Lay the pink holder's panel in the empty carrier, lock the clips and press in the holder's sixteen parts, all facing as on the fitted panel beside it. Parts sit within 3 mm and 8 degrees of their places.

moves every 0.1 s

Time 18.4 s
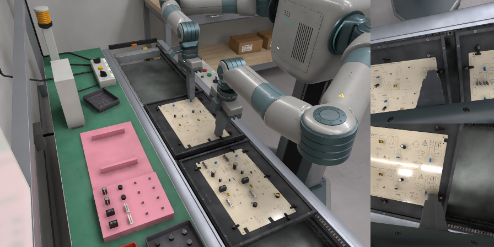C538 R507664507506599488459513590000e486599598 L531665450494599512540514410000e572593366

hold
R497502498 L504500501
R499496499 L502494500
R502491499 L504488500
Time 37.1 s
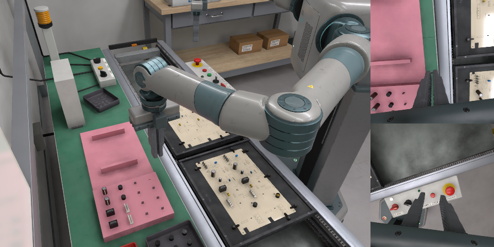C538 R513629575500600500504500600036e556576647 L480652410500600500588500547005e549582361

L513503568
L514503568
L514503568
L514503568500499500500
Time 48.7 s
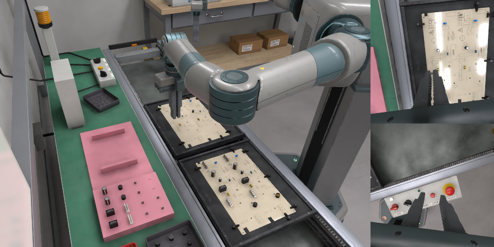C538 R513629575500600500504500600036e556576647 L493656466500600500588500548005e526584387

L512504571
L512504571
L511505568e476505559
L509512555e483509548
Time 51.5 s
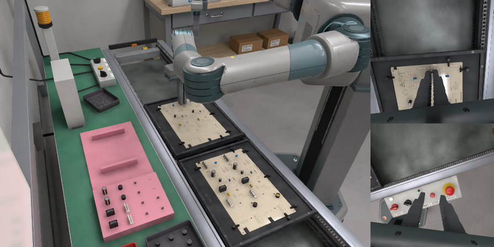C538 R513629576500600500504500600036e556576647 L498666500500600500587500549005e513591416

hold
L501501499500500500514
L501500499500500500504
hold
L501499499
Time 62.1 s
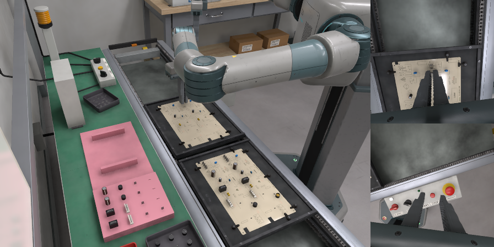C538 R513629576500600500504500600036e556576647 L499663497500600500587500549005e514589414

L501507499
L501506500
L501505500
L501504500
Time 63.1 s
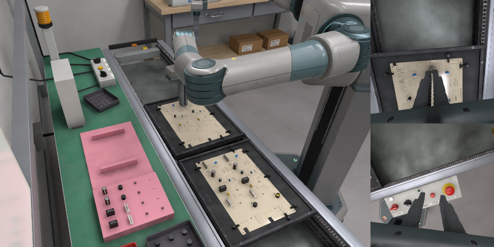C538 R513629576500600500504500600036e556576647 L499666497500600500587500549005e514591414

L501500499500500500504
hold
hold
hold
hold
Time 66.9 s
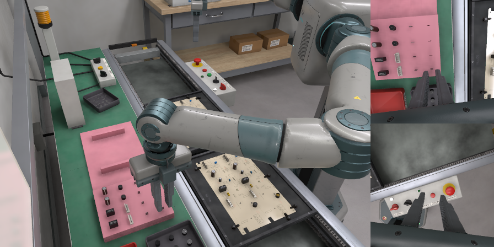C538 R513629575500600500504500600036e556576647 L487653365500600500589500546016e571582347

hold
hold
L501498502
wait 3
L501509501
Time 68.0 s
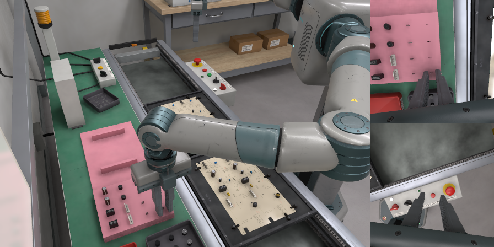C538 R513629575500600500504500600036e556576647 L488658366500600500589500546016e571583347

hold
hold
hold
L501500501500500500484
hold
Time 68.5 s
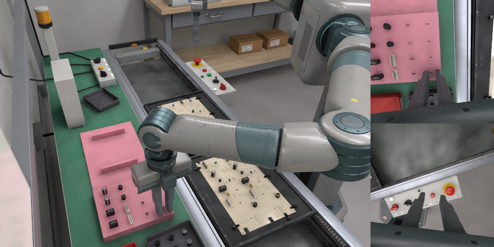C538 R513629575500600500504500600036e556576647 L488658366500600500589500546016e571583347

hold
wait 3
L501498500
L501495500
L501490500
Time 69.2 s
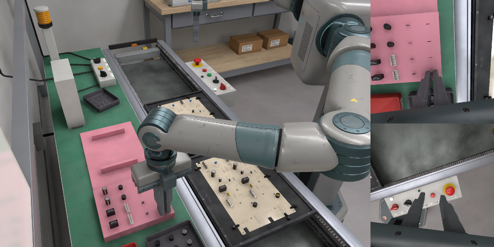C538 R513629575500600500504500600036e556576647 L488658366500600500589500546005e571583347

L501485503
L502481513
L504479526
L505485544
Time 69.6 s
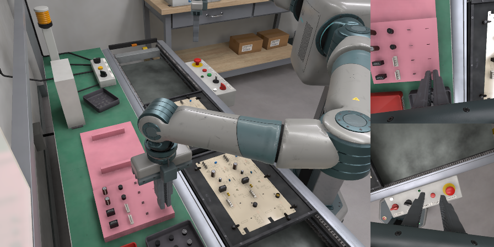C538 R513629575500600500504500600036e556576647 L488653369500600500589500546005e571582347

L506493559
L507500569
L507502572e476500512
L508503573501499500500e473499515
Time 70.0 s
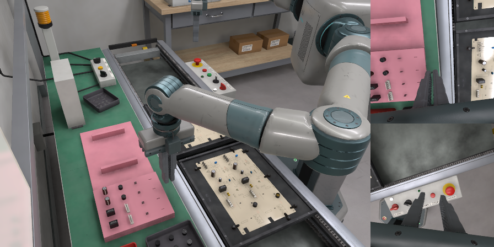C538 R513629575500600500504500600036e556576647 L490652390500600499589501546005e565582350

L508503572e469498518
L508503573
L508502572
L508503572
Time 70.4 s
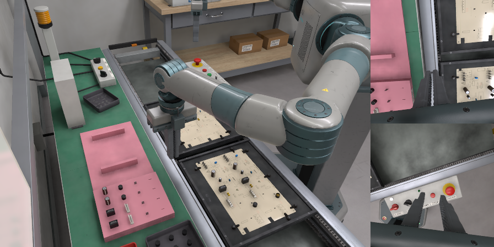C538 R513629575500600500504500600036e556576647 L492653414500600500588500547005e555582356

L508503572
L508503572501499500500
L508503572e458503539
L508503572e458500542
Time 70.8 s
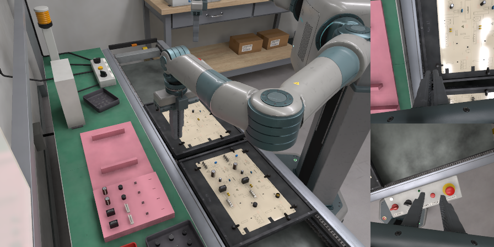C538 R513629575500600500504500600036e556576647 L494655438500600500588500548005e542583367

L508503572e459501545
L508503572
L507502572500499500500
L508503572
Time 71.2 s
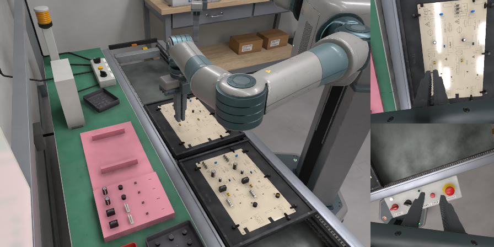C538 R513629575500600500504500600036e556576647 L497656462500600500588500548005e528584383

L507503571
L508503571
L507505569e472504561
L507512557
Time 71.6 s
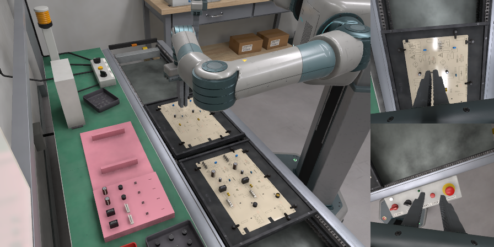C538 R513629575500600500504500600036e556576647 L499657486500600499587500549005e517586403

L505519540
L503516521
L502509509
L501503502
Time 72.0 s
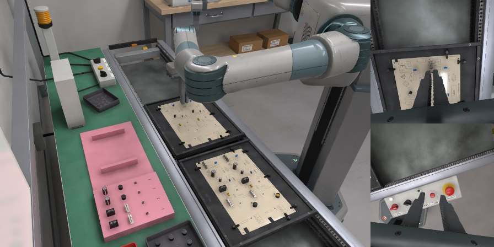C538 R513629576500600500504500600036e556576647 L500662496500600499587500549005e514589413

hold
hold
hold
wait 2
L501499497
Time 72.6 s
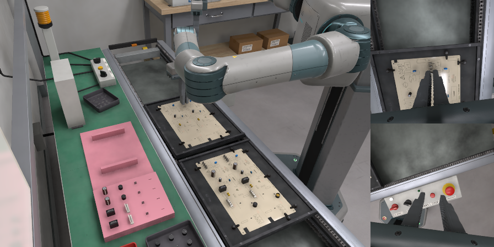C538 R513629576500600500504500600036e556576647 L500663496500600500587500549005e514589413

hold
hold
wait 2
L501502499
L501505499
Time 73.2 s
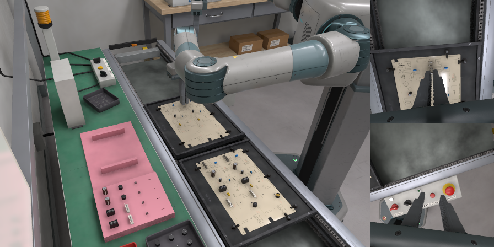C538 R513629576500600500504500600036e556576647 L500663496500600500587500549005e514589412

L501507499
L501506499
L501505499
L501504499
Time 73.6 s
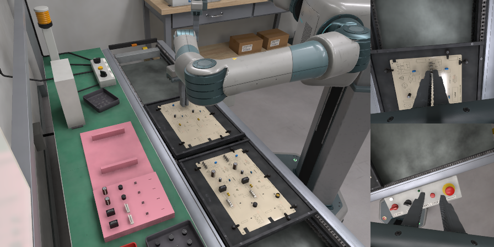C538 R513629576500600500504500600036e556576647 L500665496500600500587500549005e514590412

L501504499
hold
L501502499
L501502499
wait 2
L501501499
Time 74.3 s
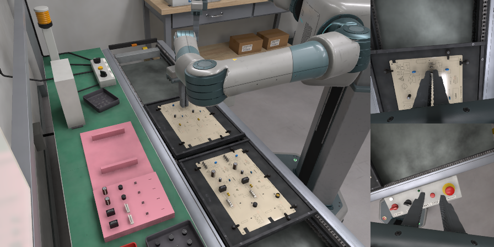C538 R513629576500600500504500600036e556576647 L500666496500600500587500549005e514591412

L501500499500500500515
L501500499500500500504
hold
hold
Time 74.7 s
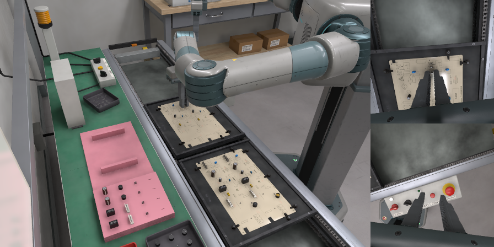C538 R513629575500600500504500600036e556576647 L500666496500600500587500549009e514591412

hold
hold
L501493500
L501485498
L498475492
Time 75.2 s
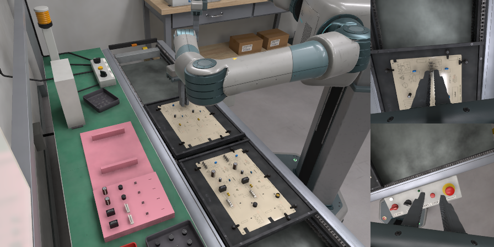C538 R513629576500600500504500600036e556576647 L500665496500600500587500549009e514590412

L495471481500500500507
L490475464
L486484449
L482491439
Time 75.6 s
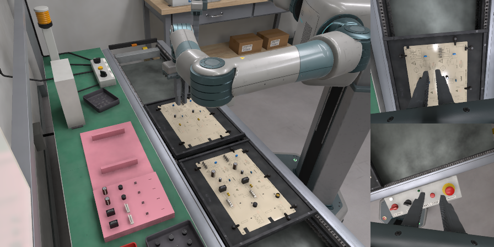C538 R513629576500600500504500600036e556576647 L496656484500600500587500549016e517585404

L481494435e524494451
L480495434
L481495434500501500500
L481495434
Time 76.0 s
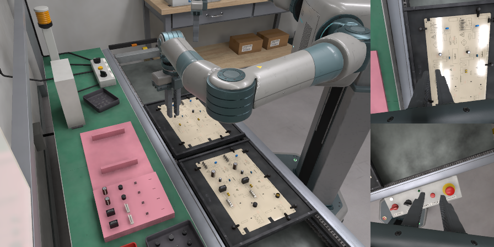C538 R513629575500600500504500600036e556576647 L490655465500600500588500548016e526584387

L481494434
L480494435
L481494435
L480494435e522494474
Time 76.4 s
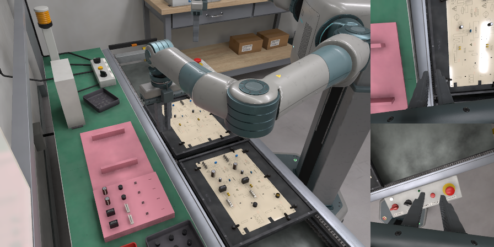C538 R513629575500600500504500600036e556576647 L483653440500600501588499548016e535583375

L481494434499501500500
L481494435
L481495435
L481495435
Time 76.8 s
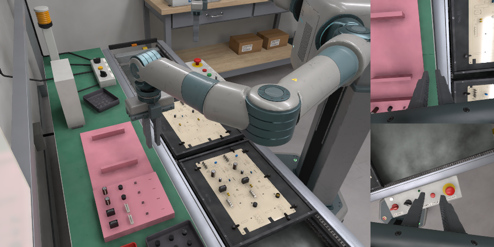C538 R513629575500600500504500600036e556576647 L476652421501600501588499547016e542582367

L480495435
L481494435
L481495437500501501500
L484500446
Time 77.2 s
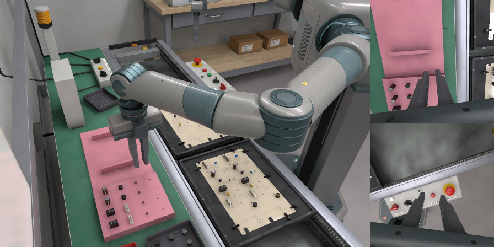C538 R513629575500600500504500600036e556576647 L469650397501600501589499546016e547582363

L488506458
L493507475
hold
hold
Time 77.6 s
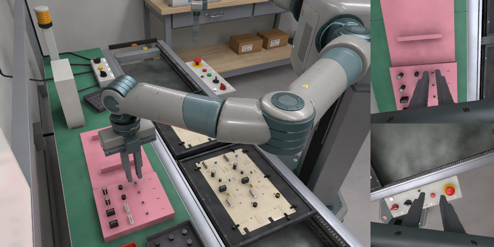C538 R513629575500600500504500600036e556576647 L466652388500600501589499546016e548583362

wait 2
L501499501
hold
L501499503
hold
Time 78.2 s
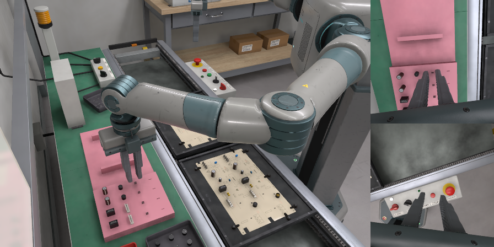C538 R513629575500600500504500600036e556576647 L466652388500600501589500546016e548583362

hold
hold
L501499501
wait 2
L501508501
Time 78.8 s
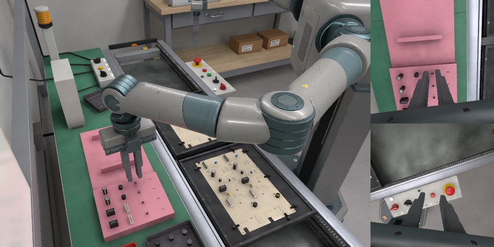C538 R513629575500600500504500600036e556576647 L466653389500600501589500546016e547583362

L501517501
L501519500e496504503
L501514500e496502503
Le498500502
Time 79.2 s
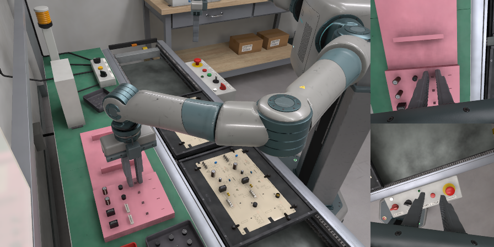C538 R513629575500600500504500600036e556576647 L466658389500600501589500546016e547584363

hold
hold
hold
hold
L501500500500500500484
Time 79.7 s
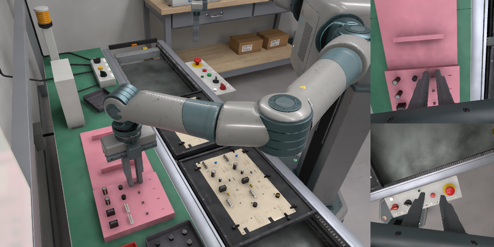C538 R513629575500600500504500600036e556576647 L466658389500600500589500546016e547584363

hold
hold
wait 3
L501498501
L501495501
